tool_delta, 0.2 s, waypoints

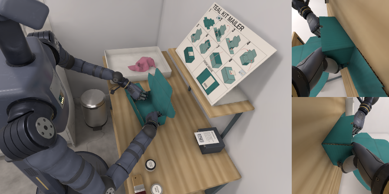R 148 882 628, 63 70 34, -41 -8 91, 7, tips 12 38 121, 20 59 124, 4 59 126, -13 59 121, -28 59 109. L 66 888 825, 71 61 34, -43 0 90, 0, tips 13 -38 124, 20 -50 126, 4 -52 124, -13 -51 122, -29 -50 109. Base. Camera 920, 6 73 68, 100 -9 0

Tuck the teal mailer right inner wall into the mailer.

R520498520502501499493t505519493i501490496m501491496r501496498l501498499 L505501508500498500500t504481493i500512495m500501499r501502499l502502499 B500500500
